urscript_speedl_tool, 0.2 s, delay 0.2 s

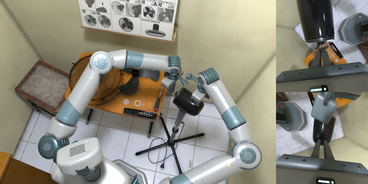R 274 1198 520, 1 100 1, 66 -1 75, 15. L 151 1280 630, 5 100 -3, -67 1 -75, 7. Base. Camera 2259, -3 90 44, 100 3 0

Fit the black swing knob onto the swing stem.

speedl(in_tool([-0.001, 0.000, 0.027, 0.00, 0.00, 0.00]), a=5) # right
rq_move(254) # right
speedl(in_tool([0.000, 0.000, 0.000, 0.00, 0.00, 0.00]), a=5) # left
rq_move(255) # left
set_base([0.000, 0.000, 0.00])
